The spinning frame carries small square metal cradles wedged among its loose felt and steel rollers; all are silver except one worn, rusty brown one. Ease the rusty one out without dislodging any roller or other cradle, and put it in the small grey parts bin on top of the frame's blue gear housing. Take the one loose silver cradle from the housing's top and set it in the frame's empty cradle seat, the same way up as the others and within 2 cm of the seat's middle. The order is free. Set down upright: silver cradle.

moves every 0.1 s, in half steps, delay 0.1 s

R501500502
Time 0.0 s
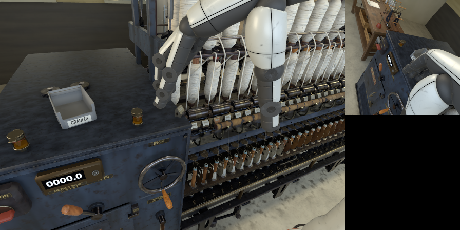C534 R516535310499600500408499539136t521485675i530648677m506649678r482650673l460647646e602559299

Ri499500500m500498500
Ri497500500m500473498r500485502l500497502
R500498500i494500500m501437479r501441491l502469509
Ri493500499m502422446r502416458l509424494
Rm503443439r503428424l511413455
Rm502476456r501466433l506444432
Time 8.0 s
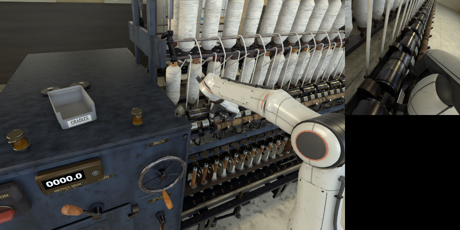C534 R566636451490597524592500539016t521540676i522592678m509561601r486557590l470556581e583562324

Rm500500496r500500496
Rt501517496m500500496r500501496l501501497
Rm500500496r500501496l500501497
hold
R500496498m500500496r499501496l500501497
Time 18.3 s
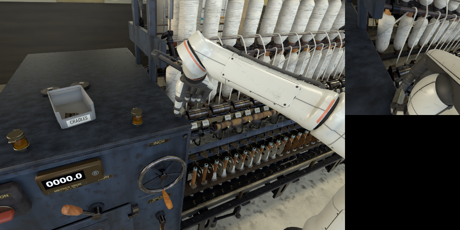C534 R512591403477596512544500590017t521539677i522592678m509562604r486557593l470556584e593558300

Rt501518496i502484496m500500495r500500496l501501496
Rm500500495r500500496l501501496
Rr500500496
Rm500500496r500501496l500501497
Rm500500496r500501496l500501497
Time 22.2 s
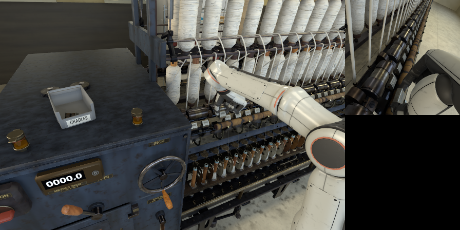C534 R568622444491597524593500537016t521540677i521592678m510564589r485560580l469560572e586560316

R493534521500498500500
R493538521
R493536519
R495532513
R498526508
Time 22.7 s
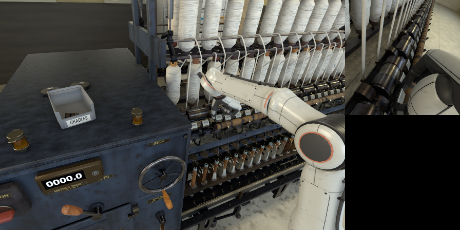C534 R566631450490597523592500538016t521540677i521592678m510564589r485560580l469560572e584562322

R499522506
R499516504
R500512500t501512497i502487497
R500506498t500504499i500496499
Rt500499500i500501500
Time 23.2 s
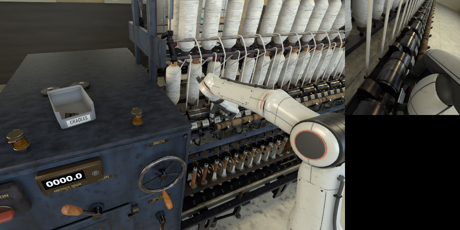C534 R566636451490597524592500538017t521540677i521592678m510564589r485560580l469560572e583562324

Rt500498500i500501500
Rt500498500i500502500
Rt500498500i500502500
Rt500494500i500505500m500499502r500499502l500499502
Rt500492500i500505500m500499508r501496504l500500504
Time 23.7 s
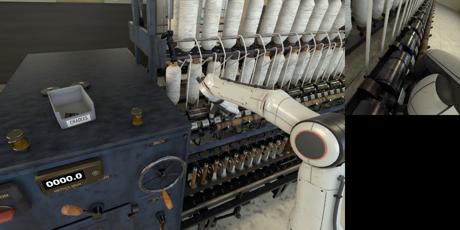C534 R566637451490597524592500538020t521538677i521595679m510564589r485560580l469560572e583562324

Rt500492500m499498512r500498508l500498505
Rt500492501m499498510r500499506l501497508
Rt501495501m499500503r500500504
Rt500501500m500500503r500500503l501499503
Rt500504500m500500503r500500503l501500502
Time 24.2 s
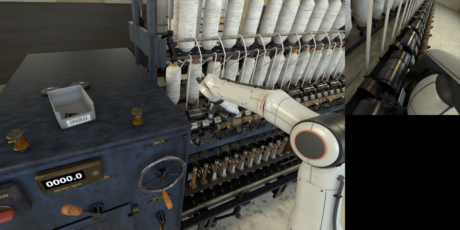C534 R566637451490597524592500538030t521529677i521601679m509561600r486557588l469556582e583562324

Rm500500503r500500503l501500502
Rt500502500m500501503r500500503
R500496498r500500503l500499502
R501488496m500501502
R501476494
R505462489l501500500
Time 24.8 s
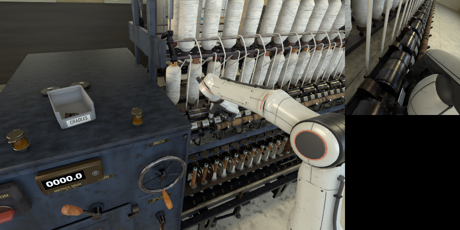C534 R566635451490597524592500538027t521533677i521601679m509561605r486557593l469555585e583562323

R509452481
R513440470m500500501
R516430459
R517430453
R517442455
